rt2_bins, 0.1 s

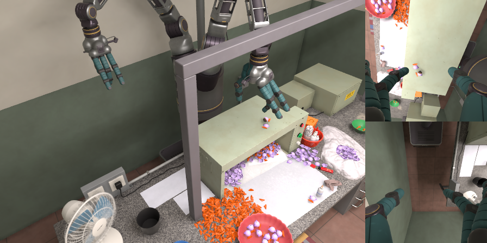R 653 1 565, 0 0 -100, 0 100 0, 126, tips 0 -86 232, 37 164 207, 0 68 234, -37 164 207. L 98 603 450, 1 0 -100, 20 -98 1, 126, tips 0 86 232, 37 -164 206, 0 -68 234, -37 -164 206. Camera 1003 1372 1293, -40 -66 -63, -82 57 -7

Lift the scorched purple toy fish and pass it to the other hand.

0 128 128 128 128 128 128 121 128 130 128 128 128 128 128 125 128 128 128 128 122 129 123 128 128 133 121 128 126 128 128 128 128 128 131 128 128 128 128
